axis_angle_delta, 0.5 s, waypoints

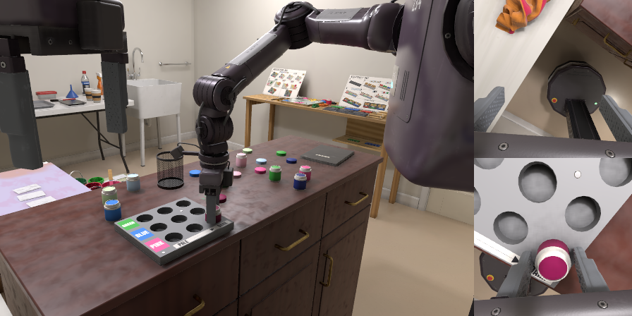R 465 -193 40, 0 0 -100, 17 -98 0, 47. L 450 245 342, 0 0 -100, 0 -100 0, 110. Base. Camera 229 509 429, 24 -92 -32, -97 -26 3

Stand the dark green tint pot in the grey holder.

right position: 0.1 -0.7 4.1; rotation: -0.23 -0.55 -0.80 0.1; gripper: 6.0
left position: 0.0 0.0 0.0
base: 0.0 0.0 0.0
